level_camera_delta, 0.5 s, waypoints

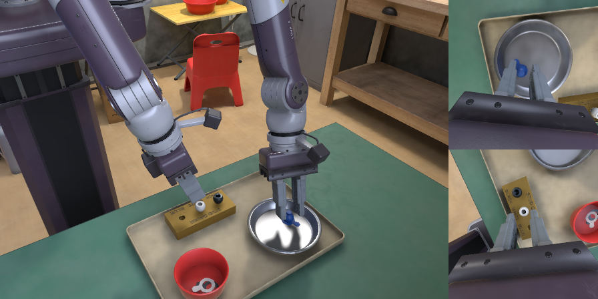R -59 445 489, 31 94 14, 38 1 -93, 26. L 123 490 480, 9 94 -34, -96 0 -26, 26. Camera 531, 0 59 81, 100 0 0

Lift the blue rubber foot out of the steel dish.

R500500500500500500491 L500500500500500500474
